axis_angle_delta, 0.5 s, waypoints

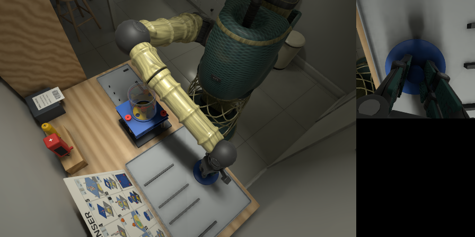R 633 229 36, 0 -1 -100, 78 -63 0, 26. Camera 916 192 879, -42 -22 -88, -60 80 9

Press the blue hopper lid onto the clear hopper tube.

position: -0.1 -0.7 2.5; rotation: 0.49 -0.62 0.61 0.1; gripper: 0.0
